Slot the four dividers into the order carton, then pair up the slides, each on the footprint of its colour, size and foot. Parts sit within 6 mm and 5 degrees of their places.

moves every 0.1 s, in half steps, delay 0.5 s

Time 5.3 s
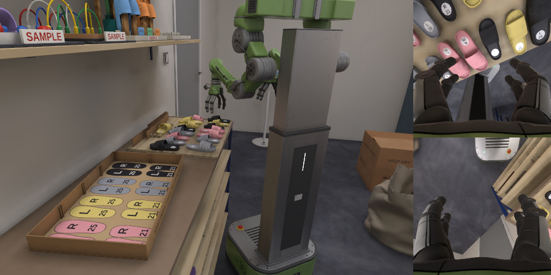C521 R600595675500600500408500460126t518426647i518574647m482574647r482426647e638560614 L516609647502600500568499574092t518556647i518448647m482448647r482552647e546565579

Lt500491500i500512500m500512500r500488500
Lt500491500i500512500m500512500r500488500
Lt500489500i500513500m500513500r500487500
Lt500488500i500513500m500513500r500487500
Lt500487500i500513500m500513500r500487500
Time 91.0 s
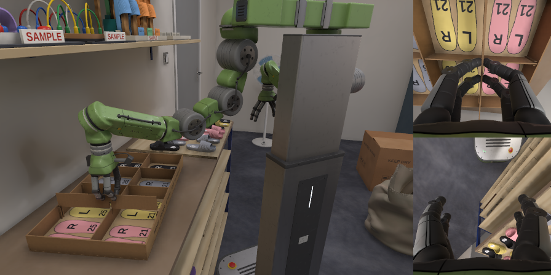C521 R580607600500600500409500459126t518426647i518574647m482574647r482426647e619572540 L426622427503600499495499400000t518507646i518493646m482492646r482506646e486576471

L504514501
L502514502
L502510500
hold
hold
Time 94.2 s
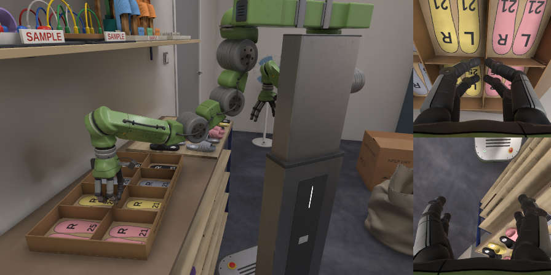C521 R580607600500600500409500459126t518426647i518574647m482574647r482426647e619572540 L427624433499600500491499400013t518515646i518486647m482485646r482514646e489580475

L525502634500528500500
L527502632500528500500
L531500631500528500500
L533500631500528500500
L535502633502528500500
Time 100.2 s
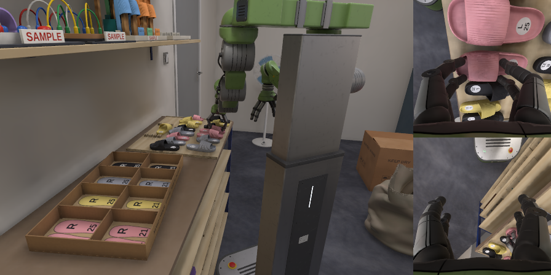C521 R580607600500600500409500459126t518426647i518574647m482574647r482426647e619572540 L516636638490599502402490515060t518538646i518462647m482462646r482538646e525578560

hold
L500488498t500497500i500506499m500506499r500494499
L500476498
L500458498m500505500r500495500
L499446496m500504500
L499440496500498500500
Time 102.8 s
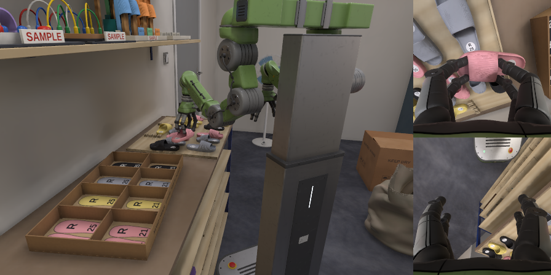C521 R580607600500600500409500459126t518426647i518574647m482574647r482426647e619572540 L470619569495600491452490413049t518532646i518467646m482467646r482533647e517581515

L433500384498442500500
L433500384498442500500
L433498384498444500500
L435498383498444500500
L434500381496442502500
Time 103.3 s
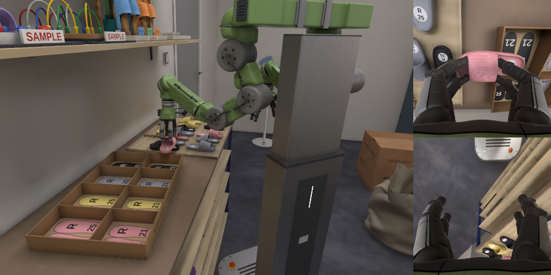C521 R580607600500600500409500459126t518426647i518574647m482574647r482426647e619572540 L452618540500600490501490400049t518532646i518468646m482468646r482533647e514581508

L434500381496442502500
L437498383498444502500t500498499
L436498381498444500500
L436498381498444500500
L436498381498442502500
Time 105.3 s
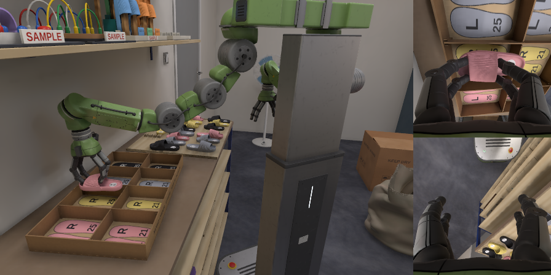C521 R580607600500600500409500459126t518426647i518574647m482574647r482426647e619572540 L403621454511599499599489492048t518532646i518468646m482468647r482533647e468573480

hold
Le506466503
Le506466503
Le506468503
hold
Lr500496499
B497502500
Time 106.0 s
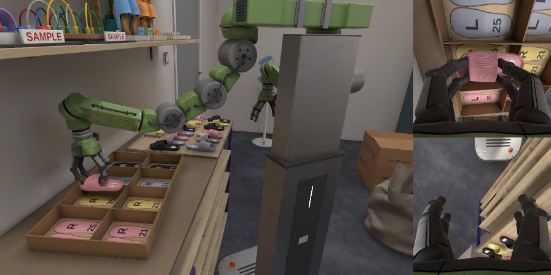C521 R580607600500600500409500459126t518426647i518574647m482574647r482426647e619572540 L403621454511599499599489492048t518532646i518468646m482468646r482533647e468573480

B487509500
Lr500497499 B474518499
B462526499
L500502484 B455530499
B453531499
B458528499
L503496510 B468522499
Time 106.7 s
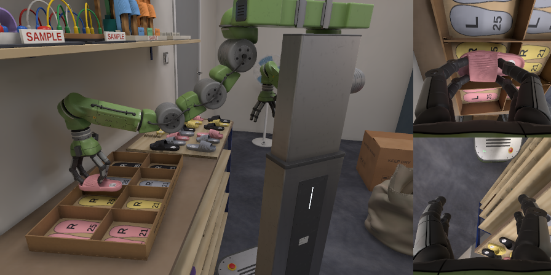C521 R580608598500600499409500459126t518426647i518574647m482574647r482426647e619572538 L403621452511599498599489492048t518532646i518468646m482468646r482532646e468573477

B482513499
hold
hold
L503496508498500500500
hold
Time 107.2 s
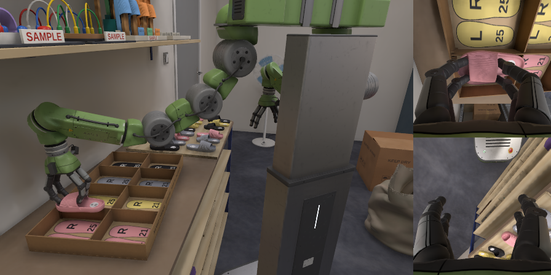C521 R575606566500600501409501459126t518426647i518574647m482574647r482426647e614572508 L397622421511599500599489492048t518532646i518468646m482468646r482532646e463573448

hold
hold
L501498496
hold
hold
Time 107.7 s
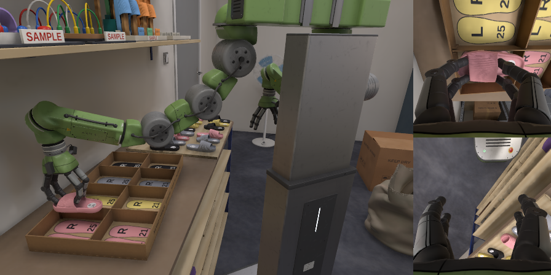C521 R575607568500600499409500459126t518426647i518574647m482574647r482426647e613572506 L397621423510599498599490492048t518532646i518468646m482468646r482532646e462573447

hold
L502498498
L501500494500498500500
L501508492500496500500
L501516492500496500500
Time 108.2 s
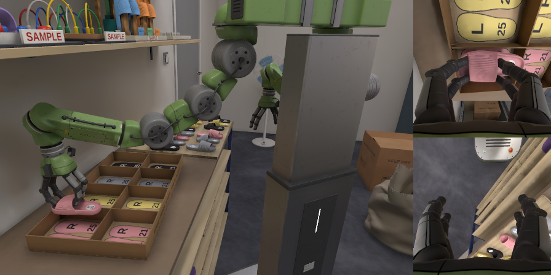C521 R575607566500600500409500459126t518426647i518574647m482574647r482426647e613572506 L397621421510599499599489492048t518532646i518468646m482468646r482532646e462573447

L501526496
L502532498
L502536500
L502538500
L504538499
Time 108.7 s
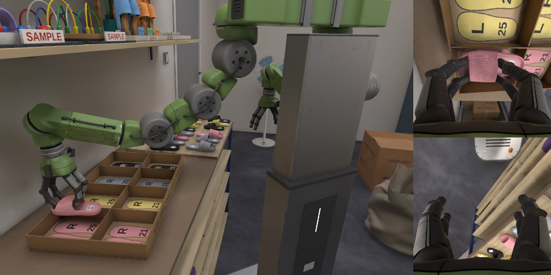C521 R575607566500600500409500459126t518426647i518574647m482574647r482426647e613572506 L397623420511599499599489494048t518532646i518468646m482468646r482532646e462573446

L504532499
L502522500
L502514500
L502506500500500502500
hold
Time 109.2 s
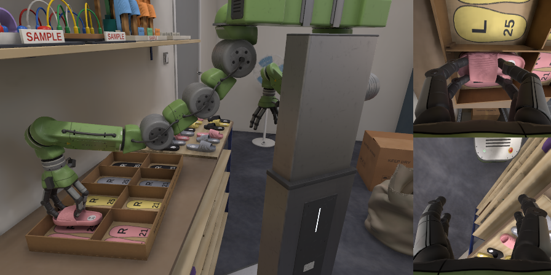C521 R575607566500600500409500459126t518426647i518574647m482574647r482426647e613572506 L397632420511599499599489494048t518532646i518468646m482468646r482532646e462575446

hold
Li500502500m500502500r500497500
Lt500499500i500501500m500501500r500499500
Lt500501500i500499500m500499500r500501500
Lt500502500m500499500r500501500
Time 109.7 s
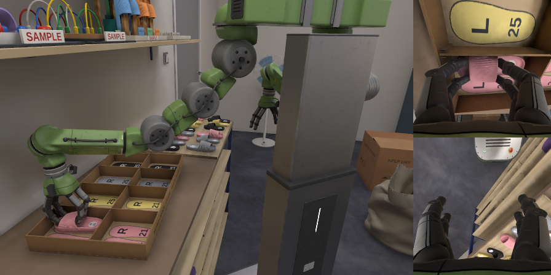C521 R575607566500600500409500459126t518426647i518574647m482574647r482426647e613572506 L397637420510599499599490494048t518532646i518468646m482468646r482533646e463576446

Lt500503500i500498500m500498500r500502500
Lt500503500i500497500m500497500r500503500
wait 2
L504496499i500498500m500498500
L504488499
L502476500t500501500
L502462502
L502450502
L505446505500502500500
L508450513500508500500
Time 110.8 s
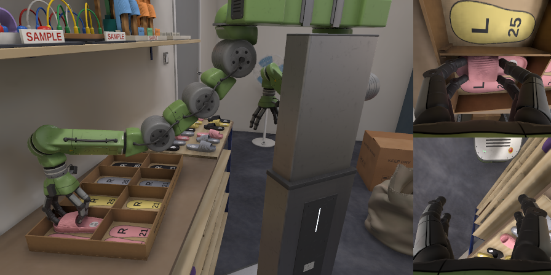C521 R575607566500600500409500459126t518426647i518574647m482574647r482426647e613572506 L397636420510599499599490494056t518535646i518464646m482464646r482536646e463576446

L517466540500522500500
L527482569500538500500
L539494600500552500500
L545498617502562500500
L550500627502568500500
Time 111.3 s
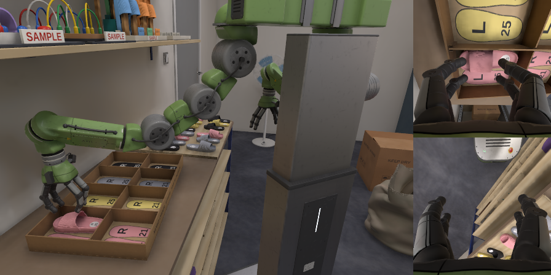C521 R575607566500600500409500459126t518426647i518574647m482574647r482426647e613572506 L397625421510600499599490492057t518536646i518464646m482464646r482536646e463575447

L550500627502570500500
L550502627502570500500
L550502627502570500500
L550500627502570500500
L550500627504570499500
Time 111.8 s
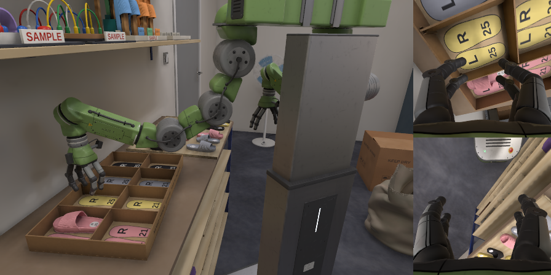C521 R575607566500600500409500459126t518426647i518574647m482574647r482426647e613572506 L405622443507600495588491453057t518536646i518464646m482464646r482536646e472581457

L548500627504570499500
L548500625504570498500
L550500625504570498500
L550500625504570499500
L550500625504570499500
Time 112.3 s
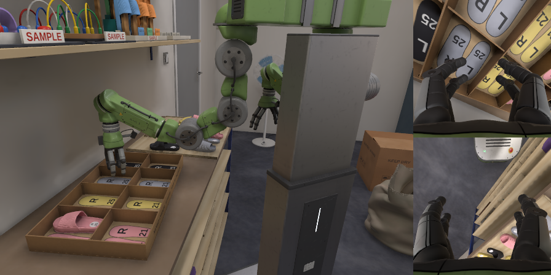C521 R575607566500600500409500459126t518426647i518574647m482574647r482426647e613572506 L418623476502600493543492410057t518536646i518464646m482464646r482536646e487585471

L550500625504570498500
L548500625504568498500
L548500623504568499500
L548500625504570499500
L548498625504570498500
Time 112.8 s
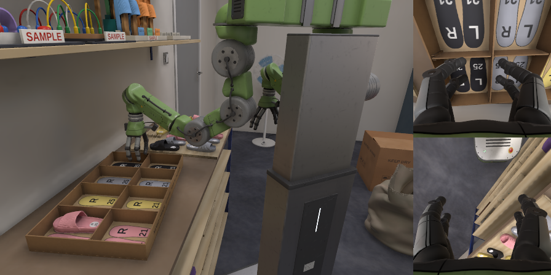C521 R575607566500600500409500459126t518426647i518574647m482574647r482426647e613572506 L431623512498600495475494403057t518536646i518464646m482464646r482536646e496586481

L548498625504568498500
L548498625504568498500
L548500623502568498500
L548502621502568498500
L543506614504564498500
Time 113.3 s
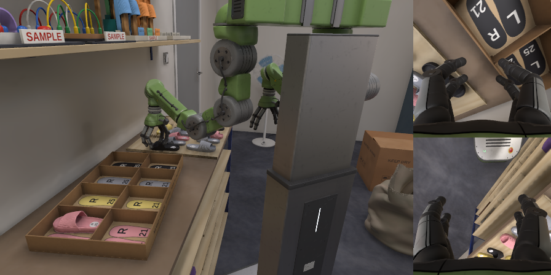C521 R575607566500600500409500459126t518426647i518574647m482574647r482426647e613572506 L444623545498600497423496436057t518536646i518464646m482464646r482536646e496583494

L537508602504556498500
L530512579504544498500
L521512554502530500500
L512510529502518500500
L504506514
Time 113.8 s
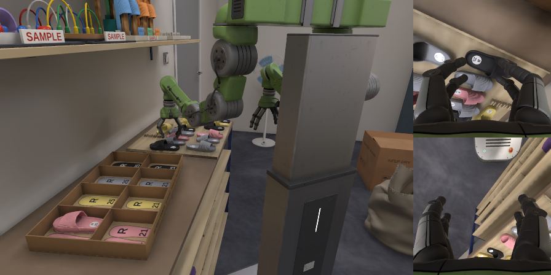C521 R575607566500600500409500459126t518426647i518574647m482574647r482426647e613572506 L456624577499600498400499492057t518536646i518464646m482464646r482536646e495577513

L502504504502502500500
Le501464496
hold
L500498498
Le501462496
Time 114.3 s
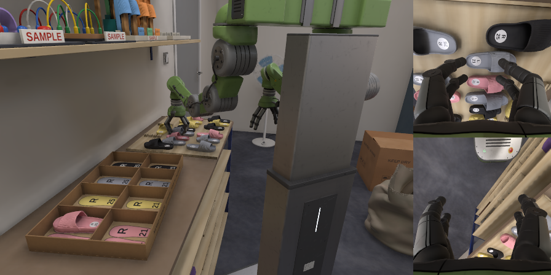C521 R575607566500600500409500459126t518426647i518574647m482574647r482426647e614572506 L461627590500600499401500517057t518536646i518464646m482464646r482536646e495572522

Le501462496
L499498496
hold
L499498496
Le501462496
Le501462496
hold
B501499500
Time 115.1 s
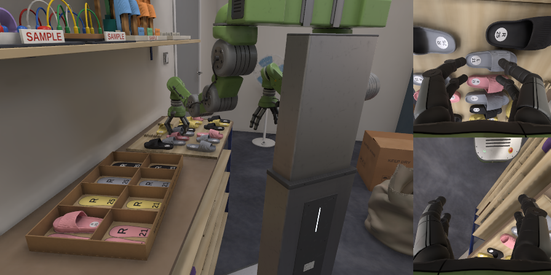C521 R575607566500600500409500459126t518426647i518574647m482574647r482426647e613572506 L461627590500600499401500517057t518536646i518464646m482464646r482536646e495572522

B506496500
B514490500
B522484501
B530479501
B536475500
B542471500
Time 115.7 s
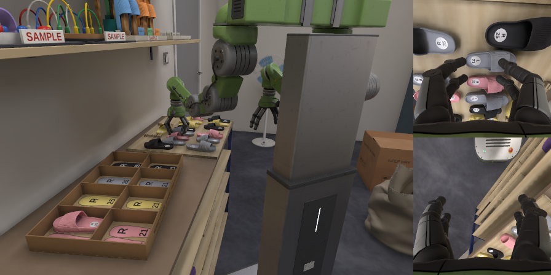C521 R575607566500600500409500459126t518426647i518574647m482574647r482426647e614572506 L460627590500600500401500517057t518536646i518464646m482464646r482536646e495572522

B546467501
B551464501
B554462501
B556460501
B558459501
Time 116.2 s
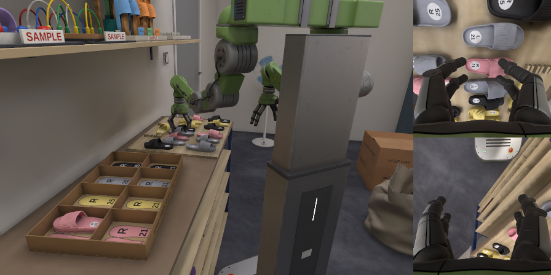C521 R579607587500600500409500459126t518426647i518574647m482574647r482426647e617572526 L464627610500600500401500517057t518536646i518464646m482464646r482536646e499572542

B559458500
B558459500
B556460501
B553462501
B549465501
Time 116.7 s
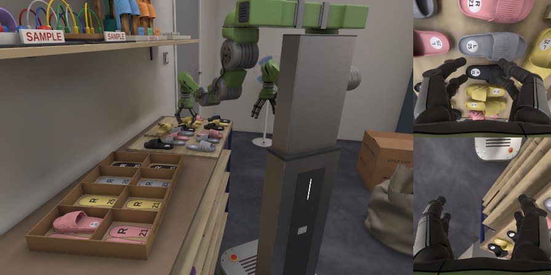C521 R585607621500600500409500459126t518426647i518574647m482574647r482426647e624572561 L470627644500600499401500517057t518536646i518464646m482464646r482536646e505572576

B545468501
B540472501
B534476500
B527481500
B520486500
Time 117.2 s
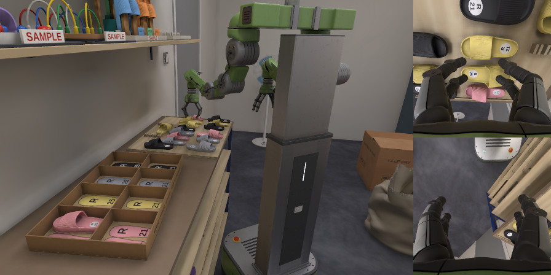C521 R592607656500600500409500459126t518426647i518574647m482574647r482426647e631572595 L477628679500600499401500516057t518536646i518464646m482464646r482536646e512572610

B513491500
hold
hold
hold
L502500500t500498500i500503500m500503500r500497500 B501500500
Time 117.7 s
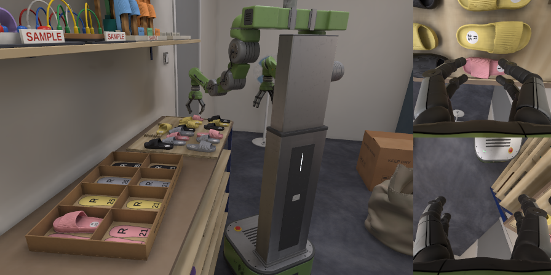C521 R596607676500600499409500458126t518426647i518574647m482574647r482426647e635572615 L481628699500600499401500516057t518536646i518464646m482464646r482536646e516572630

L505504507t500497500i500506499m500505500r500495500
L510512513t500499500i500503500m500502500r500498500
L509518511502502500500i500499500m500499500r500501500
L508524503t500501501
L504526499
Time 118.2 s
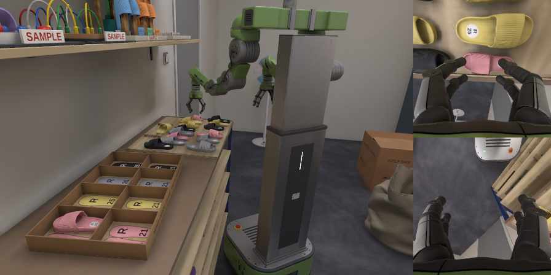C521 R596607677500600500409500458126t518426647i518574647m482574647r482426647e635572617 L481627700500600500401500516057t518536646i518464646m482464646r482536646e516572632

L501528496
L502524498
L502520498
L500512500
L500506498500500502500
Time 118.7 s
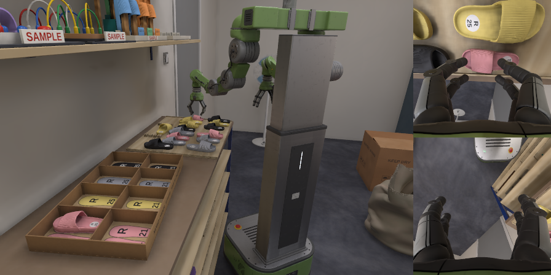C521 R596607678500600500409500459126t518426647i518574647m482574647r482426647e635572617 L483633703500600500401500517054t518535647i518465646m482465646r482535646e517573633

hold
hold
hold
hold
L502498500
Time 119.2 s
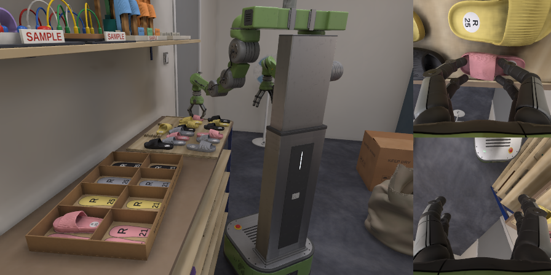C521 R595607678500600500409500458126t518426647i518574647m482574647r482426647e635572617 L483638703500600500401500517054t518535647i518465646m482465646r482535646e517574633

hold
hold
L502498498
hold
hold
L502500498t500495500i500505501m500504501r500496501
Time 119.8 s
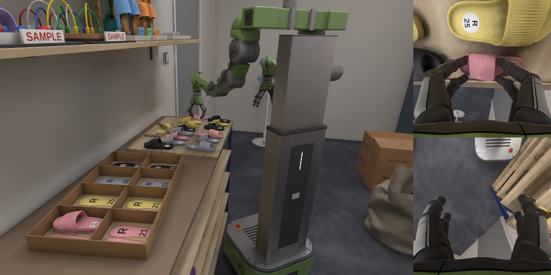C521 R595607678500600500409500458126t518426647i518574647m482574647r482426647e635572617 L483637702500600500401500517054t518535647i518465646m482465646r482535646e517575633

hold
L502500498t500494499i500505500m500505500r500495500
Lt500494500i500506500m500505500r500495500
Li500501500m500505500r500494500
Lt500498499i500504499m500503499r500496499
L502488498t500498499i500507499m500506499r500494499
L502476498i500507498
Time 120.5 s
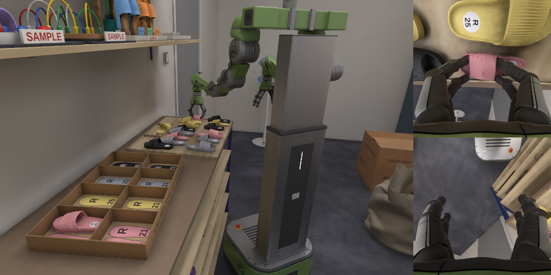C521 R595607678500600500409500458126t518426647i518574647m482574647r482426647e635572617 L483638703500600500401500517045t518530647i518469647m482469647r482532647e517575633

L500458500m500505499r500495499
L502446498i500505499
L499438496
L497442490500496500500
L488456471500484500500
L479472444500470500500
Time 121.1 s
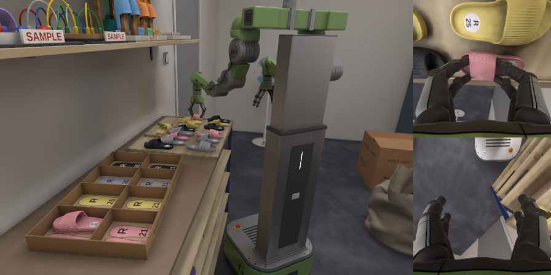C521 R595607678500600500409500458126t518426647i518574647m482574647r482426647e635572617 L483633703500600501401500517042t518529647i518471647m482470647r482531647e517574633

L469486411498454498500
L459494386498440498500
L456498373498432500500
L457500366498428500500
L461500366498428500500i500503499m500503499
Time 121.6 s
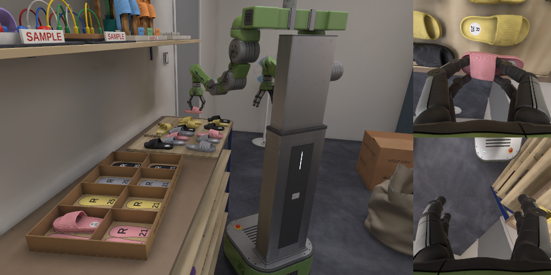C521 R595607678500600500409500458126t518426647i518574647m482574647r482426647e635572617 L480621697499600501400499506041t518529646i518471646m482471646r482530647e517573629

L463500366498430498500t500498499
L467500367498430498500
L469500365498430500500
L472500362498430500500m500503500r500495499
L476500362498428498500
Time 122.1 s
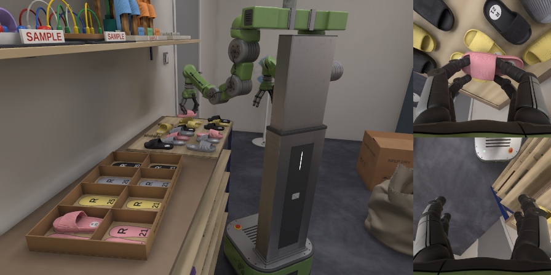C521 R595607677500600500409500458126t518426647i518574647m482574647r482426647e635572617 L469620665499600501414500449041t518528646i518472646m482471646r482530647e517582609

L480500361498428498500
L484502361496430499500
L488502360496430501500
L490500360498428500500
L494500360498428500500
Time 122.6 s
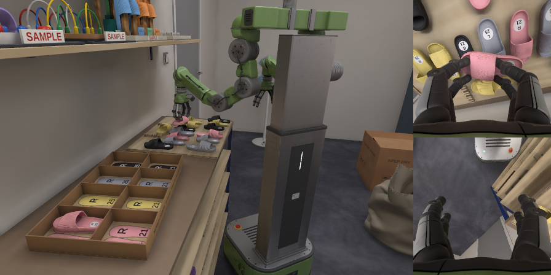C521 R595607677500600500409500458126t518426647i518574647m482574647r482426647e635572617 L461620630499600501461501408041t518528646i518471646m482471646r482530647e522585592

L496498359498430500500
L500500359498430498500
L504500360498428498500
L508500360498428500500
L510500360498430500500
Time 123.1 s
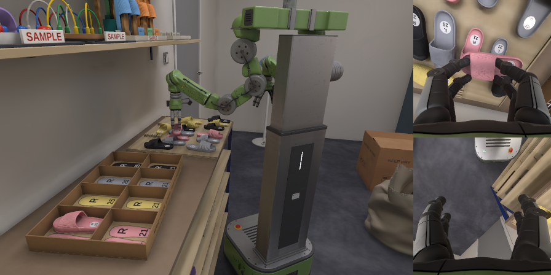C521 R595607677500600500409500458126t518426647i518574647m482574647r482426647e635572618 L458620598500600501517501401040t518528646i518472646m482471646r482530647e527586583

L515500361498430500500
L517500363498430498500
L518504373498436498500i500503500
L518506387498444500500
L517510411498454500500
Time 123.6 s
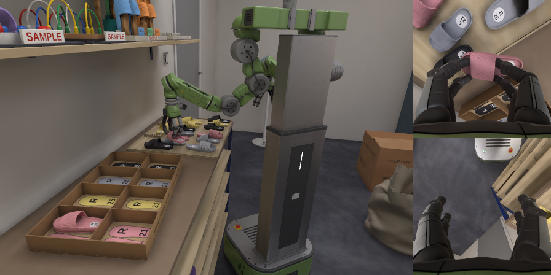C521 R595607677500600500409500458126t518426647i518574647m482574647r482426647e635572618 L458620562500600501572501431040t518528646i518472646m482471646r482530647e529585576

L514510438498466500500
L510510465498482500500
L506506483498492500500
Lt500499500
L502498498498498500500
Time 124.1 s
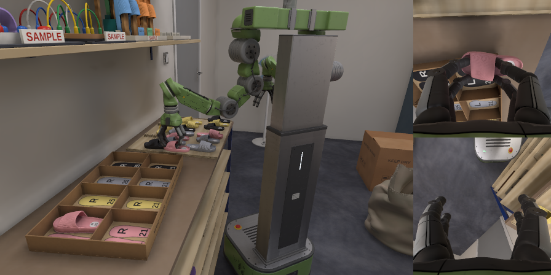C521 R595607677500600500409500458126t518426647i518574647m482574647r482426647e635572618 L462621528500600501599500484040t518528646i518472646m482471646r482530647e523586566

hold
hold
hold
hold
L502500502
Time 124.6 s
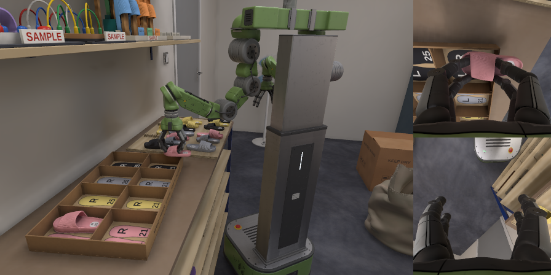C521 R595607677500600500409500458126t518426647i518574647m482574647r482426647e635572618 L463623523500600500600500493040t518528646i518472647m482471646r482530647e523588564

L502500504
hold
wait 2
B498501500
B493504500
B487509500
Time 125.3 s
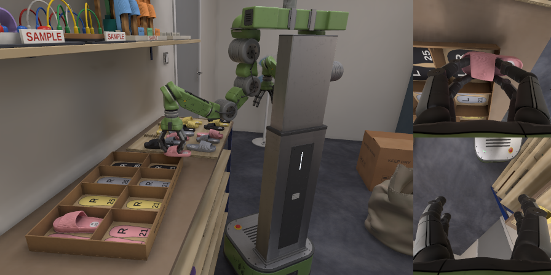C521 R595607677500600500409500458126t518426647i518574647m482574647r482426647e635572618 L463623524500600500600500493040t518528646i518472647m482471646r482530647e523588564

B480515500
B473520500
L499502492 B466525500
B461529500
B456533500
B452536500
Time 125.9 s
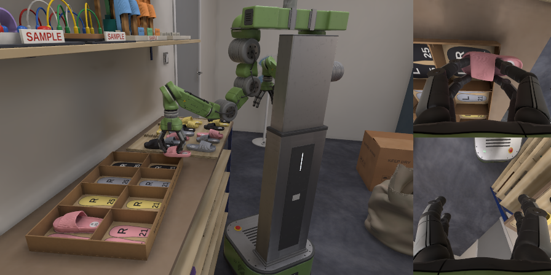C521 R595607673500600499409500458126t518426647i518574647m482574647r482426647e634572612 L463622519500600499600500493040t518528646i518472647m482471646r482530647e522588558

B448539500
B445541501
B443543501
B442543500
B441544500
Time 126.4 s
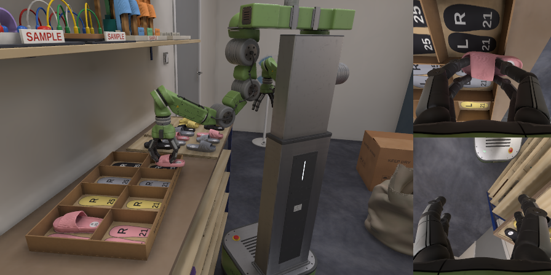C521 R589607646500600500409500458126t518426647i518574647m482574647r482426647e628572586 L457623492500600499600500493040t518528646i518472647m482471646r482530647e516588533

B442543500
Lm499503499 B443543500
Lm499503499 B446541500
Li499503499m499503499 B449538501
Li499503499m499503499 B452535501
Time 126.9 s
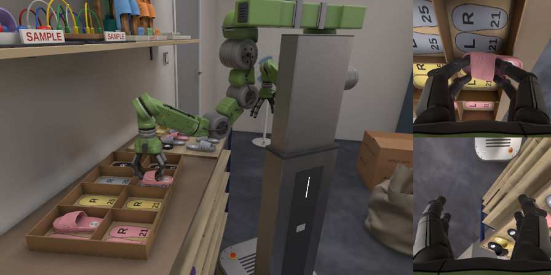C521 R582607613500600500409500458126t518426647i518574647m482574647r482426647e622572557 L450623459500600500600500493040t518528646i518472647m482471646r482530647e510588504

B456532500
Li499502500 B462528500
Li499502500m499502500 B468524500
Li499502500m499502500 B474520500
Li499503500m499502500 B481515500
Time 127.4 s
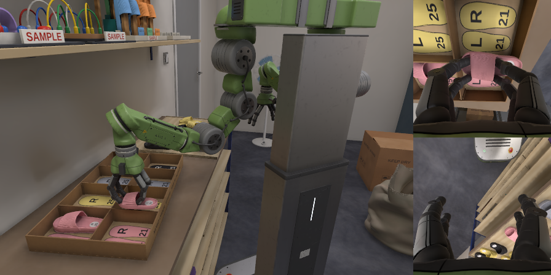C521 R573607575500600500409500458126t518426647i518574647m482574647r482426647e613572515 L442623421500600500600500493040t518528646i518472646m482472646r482530647e501588462

Li499503499m499503499 B488509500
Li499503499m499503499
Li499503499m499503499
Li499503500m499503500
Li499503500m499503500
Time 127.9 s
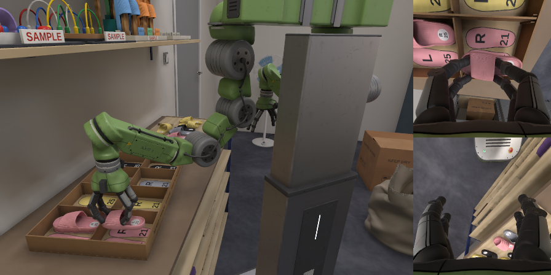C521 R569607555500600500409500458126t518426647i518574647m482574647r482426647e608572496 L438623401500600500600500493040t518528646i518472647m482471646r482529646e497588442

Li499503500m499503500
Li499503499m499503499
Li499503499m499503499
Li499503499m499503499
Li499502500m499503500
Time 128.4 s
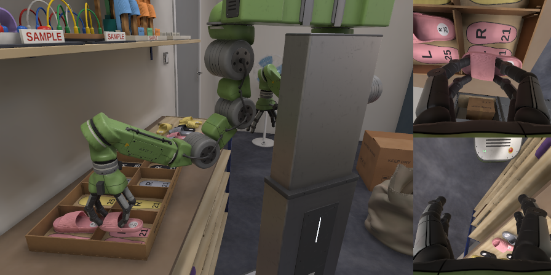C521 R569607555500600500409500458126t518426647i518574647m482574647r482426647e608572494 L438622401500600499600500493040t518528646i518472646m482471646r482529646e497588441

Li499502500m499503500
Li499503500m499503500
Li499503499m499503499
L506500499i499503499m499503499
L508506499i499503499m499503499
